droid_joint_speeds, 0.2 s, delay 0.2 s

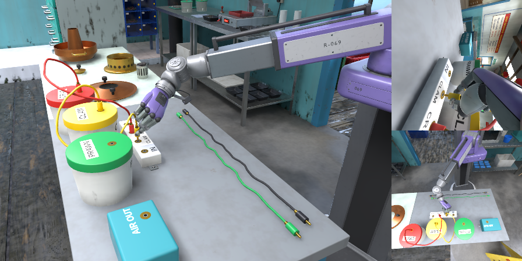R joints 45 76 172 60 -58 -144, 670 -419 72, 62 -35 -70, 52 85 3, 0, tips 15 38 122, 16 64 122, 7 32 70, -8 28 64, -17 31 56. Torso joints 697. Base. Camera 1045 359 521, -54 -70 -47, -80 61 0

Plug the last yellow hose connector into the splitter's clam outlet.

[0.01, -0.03, 0.003, 0.03, 0.00, -0.03, 1.00, 0.000, 0.000, 0.000, 0.000, 0.000, 0.000, 0.000, 0.000, 0.000, 0.000, 0.000, 0.000, 0.000, 0.000, 0.000, 0.000, 0.000, 0.000, 0.00]
